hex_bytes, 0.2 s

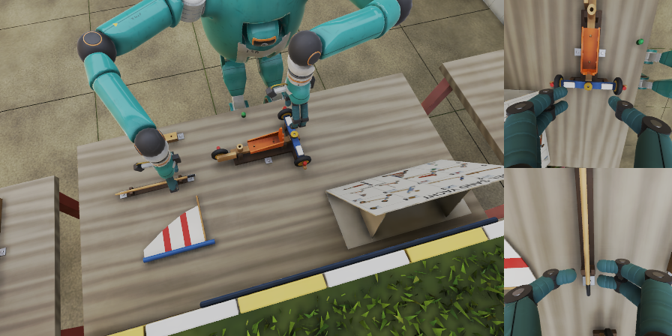R -253 874 341, 0 100 0, -27 0 96, 26, tips 0 -24 130, 12 19 131, -12 19 131. L 113 714 476, 1 100 -3, -25 3 97, 59, tips 0 39 145, 12 -38 147, -12 -38 146. Base. Camera 1715, 0 92 39, 100 0 0

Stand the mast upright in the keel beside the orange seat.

8A180C813800800800D6B8008157F48007ED7F28007EB7F580080080080080080085F800800800800800800800800800800800800
